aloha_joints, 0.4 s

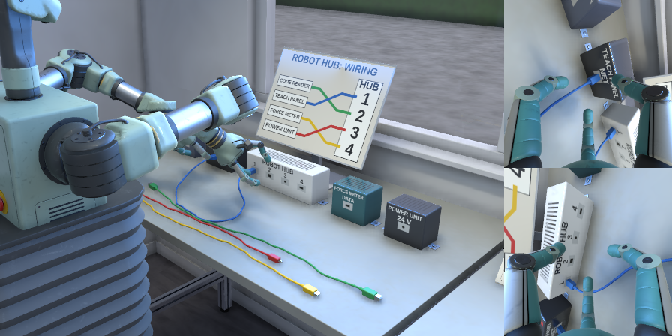R joints 98 -3 -119 80 -150 93 89, 649 3 96, 66 -28 -69, -64 28 -72, 70, tips 0 -47 147, 36 21 147, -35 20 147. L joints 98 40 -119 101 -161 73 79, 665 274 92, 70 19 -69, 66 19 73, 72, tips 0 48 147, 36 -21 147, -36 -21 147. Torso joints 370. Base. Camera -387 -1049 692, 65 67 -37, 72 -70 0
[1.709, 0.694, -2.072, 1.758, -2.809, 1.278, 1.377, 0.50, 0.000, 0.048, 0.147, 0.036, -0.021, 0.147, -0.036, -0.021, 0.147, 1.717, -0.051, -2.078, 1.390, -2.613, 1.626, 1.553, 0.49, 0.000, -0.047, 0.147, 0.036, 0.021, 0.147, -0.035, 0.020, 0.147, 0.370, 0.000, 0.000, 0.000]

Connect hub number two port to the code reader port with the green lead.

[1.786, 0.574, -2.124, 1.899, -2.854, 1.765, 1.585, 0.39, 0.000, 0.036, 0.146, 0.026, -0.015, 0.145, -0.027, -0.015, 0.144, 1.812, 0.146, -2.148, 1.686, -2.618, 1.850, 1.743, 0.38, 0.000, -0.039, 0.147, 0.030, 0.017, 0.145, -0.031, 0.018, 0.146, 0.369, 0.000, 0.000, 0.000]
